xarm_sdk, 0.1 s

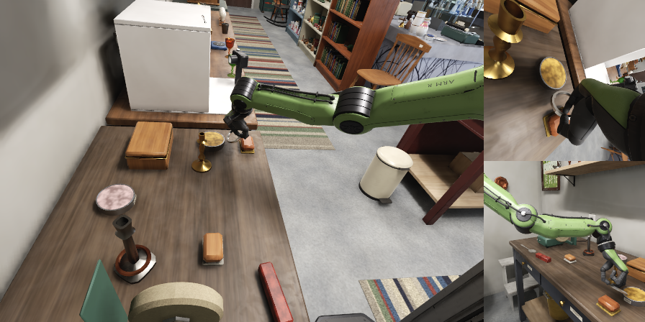R 477 -607 925, -44 -2 -90, 50 -83 -22, 0, tips 18 36 106, 19 54 108, 7 45 64, -10 42 57. Camera 603 131 1442, -14 -75 -64, -99 10 10
arm.set_servo_cartesian([476.9, -607.4, 924.7, -166.1, 22.1, 36.5])
arm.set_gripper_position(0)
arm.move_thumb(18.0, 36.2, 105.9)
arm.move_index(18.8, 53.7, 107.9)
arm.move_middle(6.6, 44.7, 64.4)
arm.move_ring(-10.0, 42.4, 57.4)

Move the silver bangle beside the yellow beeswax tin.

arm.set_servo_cartesian([475.7, -608.0, 917.4, -166.6, 21.9, 35.8])
arm.move_thumb(18.7, 38.7, 105.0)
arm.move_index(19.7, 49.0, 104.4)
arm.move_middle(6.6, 44.8, 64.5)
arm.move_ring(-9.9, 41.6, 58.1)
